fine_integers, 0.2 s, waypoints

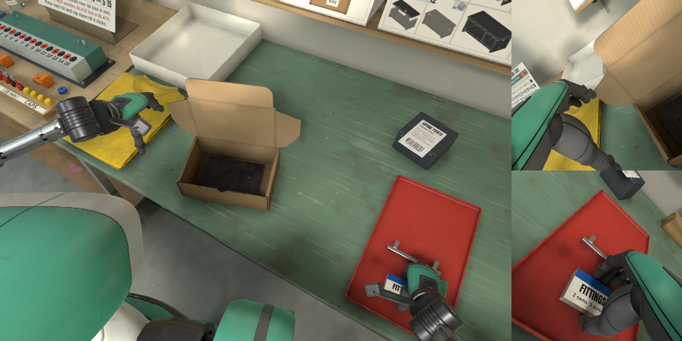R 306 -474 24, 0 1 -100, 97 -24 0, 61, tips 15 11 125, 21 86 126, 4 88 125, -12 88 122, -28 90 109. L 498 151 240, 17 0 -99, -99 2 -17, 96, tips 15 12 123, 21 -105 124, 4 -107 125, -12 -107 122, -27 -101 104. Base. Camera 43 -237 838, 53 17 -83, 21 -98 -6
30555,-47384,2430,-24714,-19269,-69,6057,1529,1131,12471,2080,8588,12556,387,8788,12526,-1227,8828,12174,-2780,9030,10881,49791,15076,23999,-21136,21531,-1807,9600,1510,1190,12312,2100,-10548,12429,434,-10698,12539,-1240,-10728,12188,-2713,-10134,10381,0,0,0

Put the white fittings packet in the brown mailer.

30586,-47393,1876,-24736,-19327,7,6425,1523,882,12467,2084,8393,12545,385,8478,12520,-1228,8514,12176,-2780,8623,10883,49783,15084,24001,-21146,21595,-1834,9600,1584,1215,12296,2091,-10548,12452,426,-10707,12515,-1232,-10722,12192,-2759,-10452,10187,0,7,0
